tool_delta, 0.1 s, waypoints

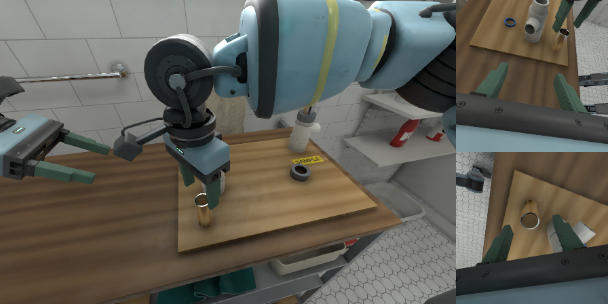R -53 254 210, -1 100 -1, -71 0 71, 64. L -259 218 248, 80 57 18, 21 0 -98, 73. Base. Camera 371, 0 61 79, 100 0 0

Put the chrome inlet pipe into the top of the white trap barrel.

R500500501499499500497 L500500500500501500500 B500500500
